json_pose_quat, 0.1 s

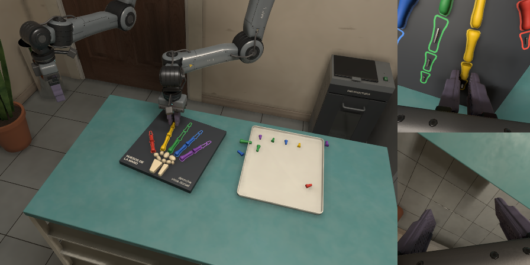R 583 -277 187, 0 1 -100, 52 85 0, 94. L 377 67 35, 0 0 -100, 29 -96 0, 17. Base. Camera 1099 608 892, -60 -36 -72, -51 86 0
{"right": {"position": [0.583, -0.277, 0.187], "rotation": [0.001, -0.270, -0.963, -0.002], "gripper": 0.094}, "left": {"position": [0.377, 0.067, 0.035], "rotation": [0.002, 0.989, 0.145, -0.001], "gripper": 0.017}, "base": [0.000, 0.000, 0.000]}

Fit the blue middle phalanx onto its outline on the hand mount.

{"right": {"position": [0.583, -0.276, 0.187]}, "left": {"position": [0.377, 0.067, 0.046]}}
